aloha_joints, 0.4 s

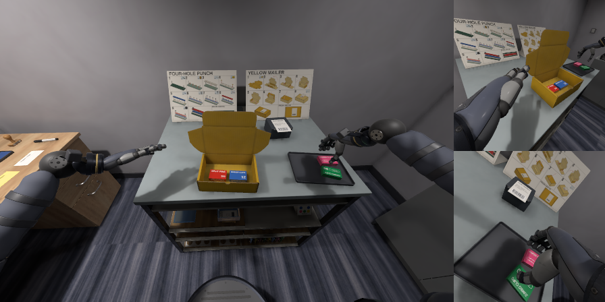R joints 50 74 -48 95 71 -58 21, 565 -438 958, -1 7 -100, 100 -1 -1, 60, tips 15 9 124, 21 84 126, 4 85 125, -13 85 122, -27 86 109. L joints 10 58 -3 109 106 -62 4, 467 244 996, -17 -70 -70, -92 37 -15, 29, tips 56 -104 74, 27 -143 97, 4 -154 102, -17 -145 97, -40 -123 85. Torso joints 694. Base. Head -2 44. Camera 132 -3 1410, 72 -2 -69, -3 -100 0
[0.174, 1.008, -0.049, 1.898, 1.845, -1.080, 0.065, 0.30, 0.056, -0.104, 0.074, 0.027, -0.143, 0.097, 0.004, -0.154, 0.102, -0.017, -0.145, 0.097, -0.040, -0.123, 0.085, 0.877, 1.283, -0.846, 1.654, 1.245, -1.015, 0.366, 0.63, 0.015, 0.009, 0.124, 0.021, 0.084, 0.126, 0.004, 0.085, 0.125, -0.013, 0.085, 0.122, -0.027, 0.086, 0.109, 0.694, 0.000, 0.000, 0.000, -0.034, 0.768]

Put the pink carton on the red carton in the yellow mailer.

[0.172, 1.009, -0.047, 1.899, 1.846, -1.080, 0.065, 0.30, 0.055, -0.104, 0.074, 0.027, -0.143, 0.097, 0.004, -0.153, 0.102, -0.017, -0.145, 0.097, -0.040, -0.123, 0.085, 0.922, 1.199, -0.843, 1.441, 1.190, -1.020, 0.249, 0.63, 0.015, 0.009, 0.124, 0.021, 0.084, 0.126, 0.004, 0.085, 0.125, -0.013, 0.085, 0.122, -0.027, 0.086, 0.109, 0.694, 0.000, 0.000, 0.000, -0.033, 0.768]
